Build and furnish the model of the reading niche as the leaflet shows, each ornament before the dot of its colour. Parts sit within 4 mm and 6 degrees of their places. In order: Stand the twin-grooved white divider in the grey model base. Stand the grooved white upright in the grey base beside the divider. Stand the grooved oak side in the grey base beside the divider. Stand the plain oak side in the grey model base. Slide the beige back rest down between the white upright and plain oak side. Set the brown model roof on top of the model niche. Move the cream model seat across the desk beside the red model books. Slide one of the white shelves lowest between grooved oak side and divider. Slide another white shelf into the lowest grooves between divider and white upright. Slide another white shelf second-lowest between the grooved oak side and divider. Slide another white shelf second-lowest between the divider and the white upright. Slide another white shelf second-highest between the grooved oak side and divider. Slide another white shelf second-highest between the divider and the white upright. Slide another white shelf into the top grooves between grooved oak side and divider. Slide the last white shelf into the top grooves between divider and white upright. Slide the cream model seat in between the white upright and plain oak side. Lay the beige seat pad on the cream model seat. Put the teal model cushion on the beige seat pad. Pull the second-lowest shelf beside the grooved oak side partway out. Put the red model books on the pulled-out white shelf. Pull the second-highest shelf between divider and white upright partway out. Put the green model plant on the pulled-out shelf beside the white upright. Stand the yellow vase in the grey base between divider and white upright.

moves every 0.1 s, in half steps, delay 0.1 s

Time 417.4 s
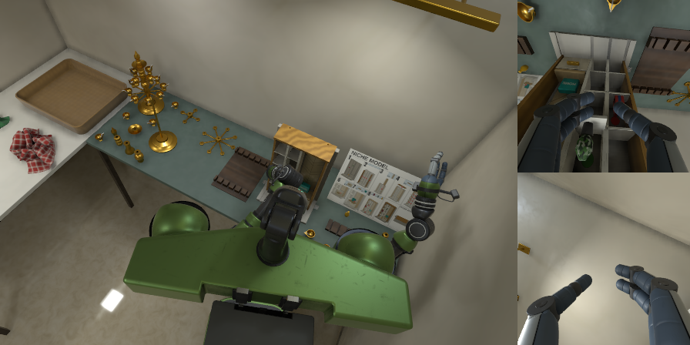C556 R658708405550484585549586487033t500475645i512524647m488524647e590797326 L538804447523589541412500548027t500523646i512479647m488479647e487790359

L516498531
L512498526
L509496520
L506498513
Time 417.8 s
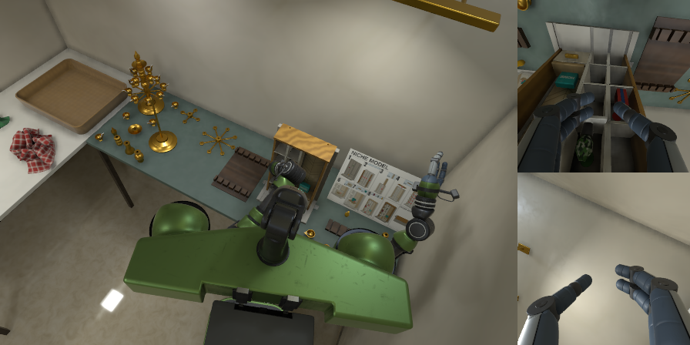C556 R658708405550484585549586487033t500475645i512524647m488524647e590797326 L541804452522589541412500548027t500523646i512479647m488479647e490788363

L505498510
L504498509
hold
L496494495
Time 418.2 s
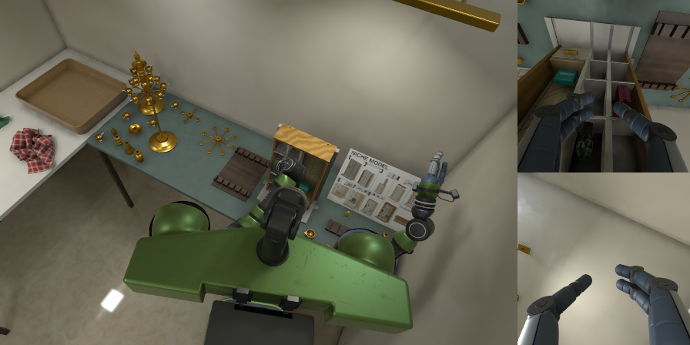C556 R658708405550484585549586487033t500475645i512524647m488524647e590797326 L542804454522589541412500548027t500523646i512479647m488479647e491787364

L491486485
L484478473
L479472466
L479472466
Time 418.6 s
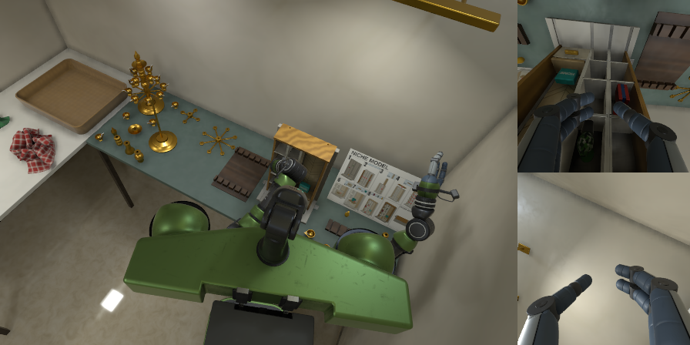C556 R658708405550484585549586487033t500475645i512524647m488524647e590797326 L541802452523588541412500548027t500523646i512479647m488479647e490788363

L485478474
L489488484
hold
L496496495
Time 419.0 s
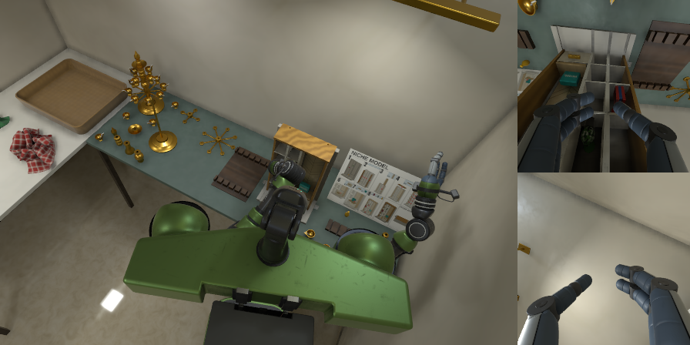C556 R658708405550484585549586487033t500475645i512524647m488524647e590797326 L539798448523588541412500548027t500523646i512479647m488479647e489789361

hold
hold
hold
R491512506492500490500 L480482502505502492500
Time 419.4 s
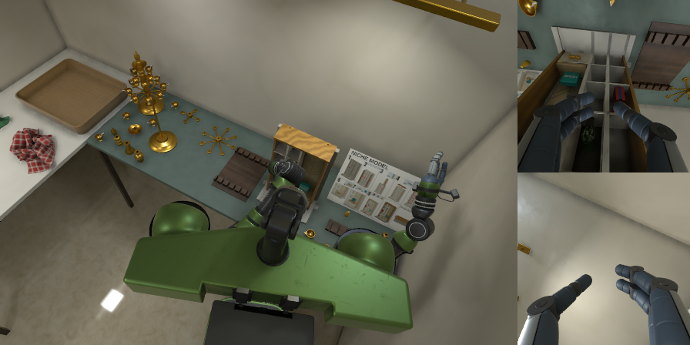C556 R658708405550484585549586487033t500475645i512524647m488524647e590797326 L539798448523588541412500548027t500523646i512479647m488479647e489789361

R487528518484500480500 L464462505510504480500
R477552533472502466500 L436436512517506468500
R471570543463502453500 L418416515524508458500
R464582546458500443500 L404400518527508453500
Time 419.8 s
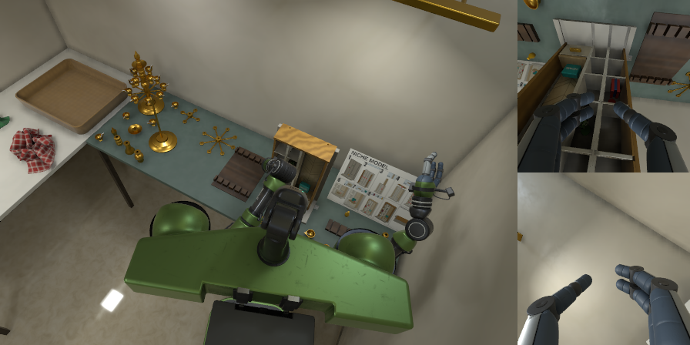C556 R656713408549486586559578479033t500475645i512524647m488524647e589797325 L533792450533583545414507550027t500523646i512479647m488479647e485791360

R463588548457498437500 L401394516529508450500
R462590545458496436500 L399390515532508449500
R464590543460494435500 L401392516532508449500
R463590540461492433500 L402394514531508451500
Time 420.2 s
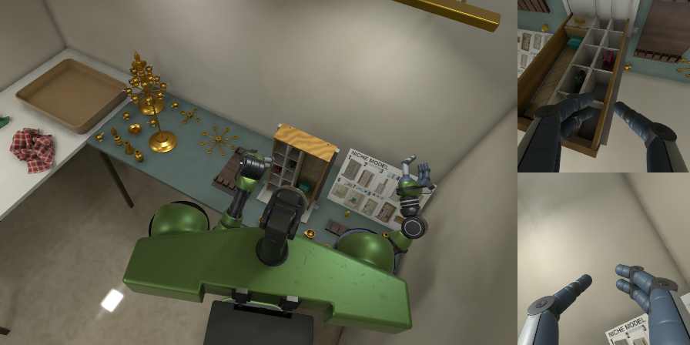C556 R649730417544491589584541463033t500475645i512524647m488524647e585798324 L516772453559558556422523558027t500523646i512479647m488479647e471796356

R464592539463490432500 L407400513530508453500
R466594535464490433500 L422416508525506459500
R467594534464488433500 L439434507522504469500
R469594530464486433500 L460458503514502481500
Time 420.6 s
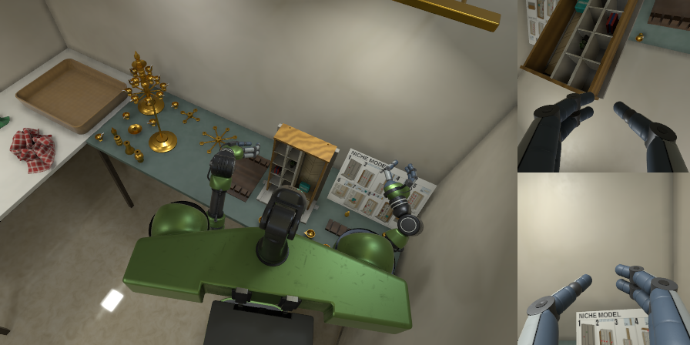C556 R644744423537493592593504463033t500475645i512524647m488524647e584798324 L504758455571536560430531564027t500523646i512479647m488479647e464797354

R470596529465484431500 L478476501
R471598527466482434500 L490488501503500495500
R473600524466482434500 L496494500502500497500
R475600522465478436500
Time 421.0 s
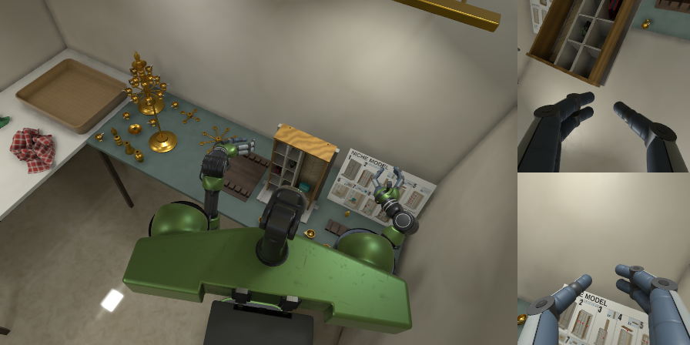C556 R639762429526499597587457476033t500475645i512524647m488524647e582799324 L500754456574528561433533566027t500523646i512479647m488479647e462797354

R474602519465476436500 L497498498
R476600516465474436500
R477600514465474436500
R479598511464472437500
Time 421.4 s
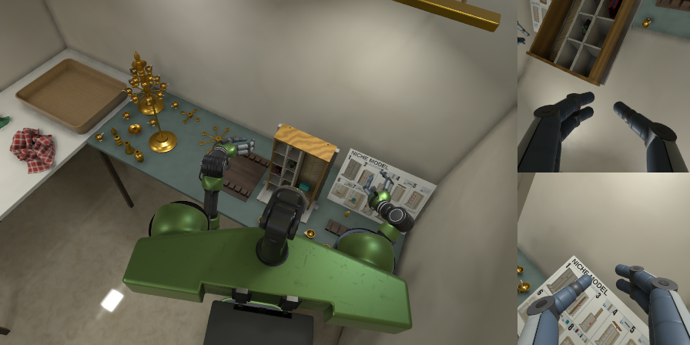C556 R635780432514511598566425499033t500475645i512524647m488524647e581799325 L500753456574527562433533566027t500523646i512479647m488479647e462797354

R480596509464470437500
R482592506464468440500
R481590504464466440500
R485586502463464442500
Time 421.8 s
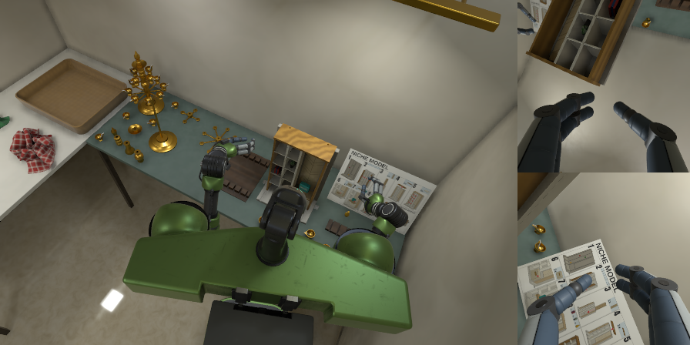C556 R632796434503527596534409524033t500475645i512524647m488524647e581798327 L500753456574528562433533566027t500523646i512479647m488479647e462797354

R486584500463462442500
R487580499464462444500
R488578497464462444500
R490574496464460444500
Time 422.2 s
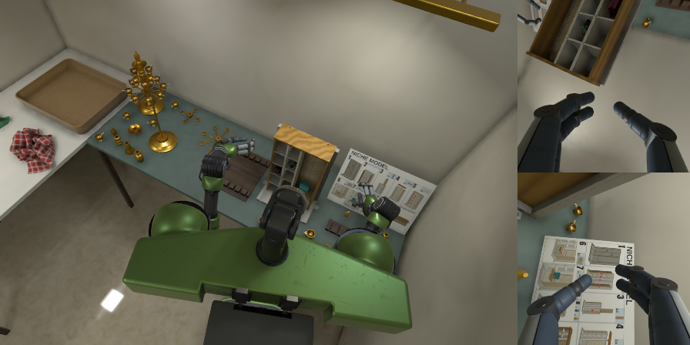C556 R630810434495546589497411546033t500475645i512524647m488524647e581798329 L500753456574528562433533566027t500523646i512479647m488479647e462797354

R492570495464460444500
R493568493463458446500
R494566491462458448500
R495562490462458448500
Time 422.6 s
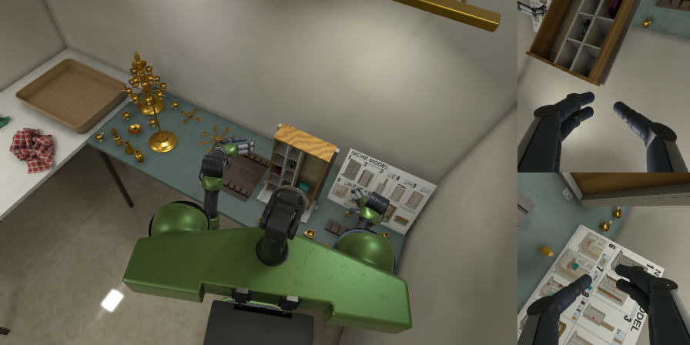C556 R628823433493565575459429557033t500475645i512524647m488524647e580798331 L500753456574528562433533566027t500523646i512479647m488479647e462797354

R496560488462458448500
R494558487461458450500
R492556486460456451500
R492552486460456451500
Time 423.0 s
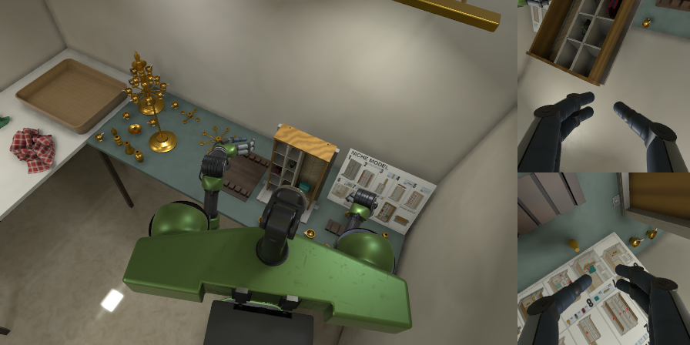C556 R628832431497580560431454557033t500475645i512524647m488524647e578798333 L500753456574528562433533566027t500523646i512479647m488479647e462797354

R492550486460456451500
R494548487461458452500
R495546490462460455500
R496544495468466464500
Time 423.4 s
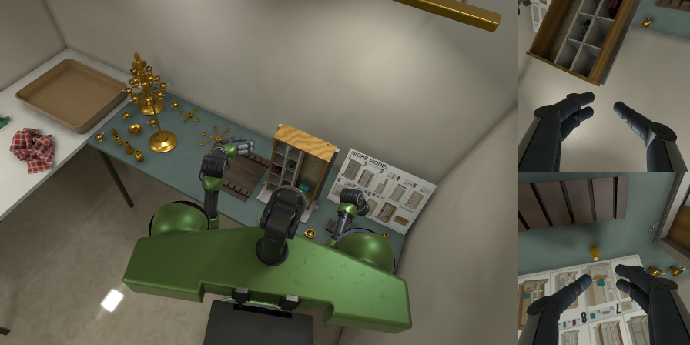C556 R627842428509592539409492541033t500475645i512524647m488524647e575798334 L500753456574528562433533566027t500523646i512479647m488479647e462797354

R498542499476474473500
R499532502486484484500
R500520500
R500510500
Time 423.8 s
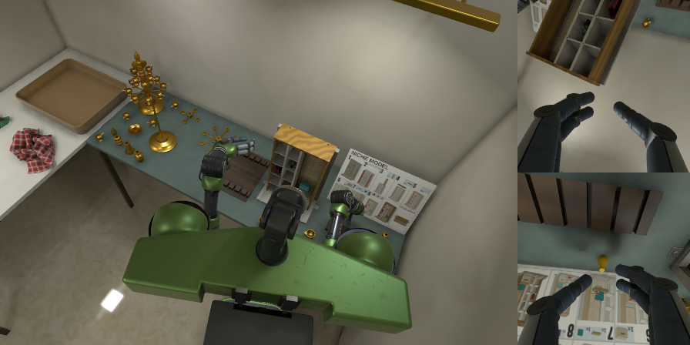C556 R627847428516594530405507530033t500475645i512524647m488524647e574798334 L500754456574528562433533566027t500523646i512479647m488479647e462797354

hold
R500500500
hold
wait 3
R501500498 L502498497
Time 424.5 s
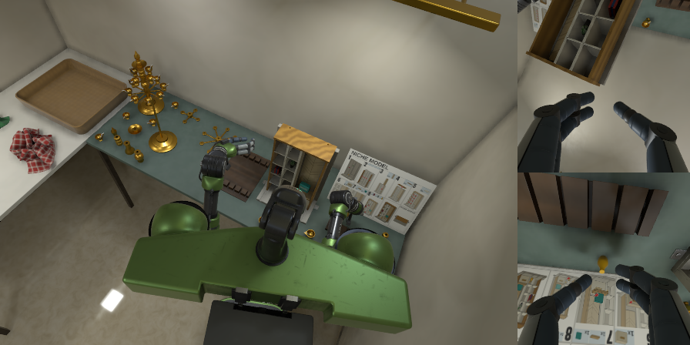C556 R628848429517594530405507530033t500475645i512524647m488524647e575798335 L500754456574528562433533566027t500523646i512479647m488479647e462797353

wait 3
R499498497
hold
hold
R503516502
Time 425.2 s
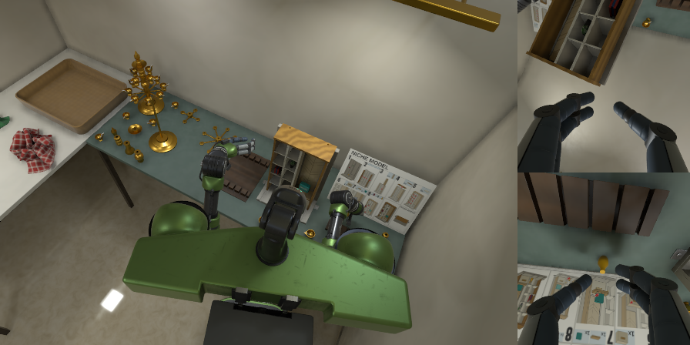C556 R628848429517594530405507530033t500475645i512524647m488524647e575798335 L500753456574528562433533566027t500523646i512479647m488479647e462797354

R507536507
R513554513
R515562517
R513558517
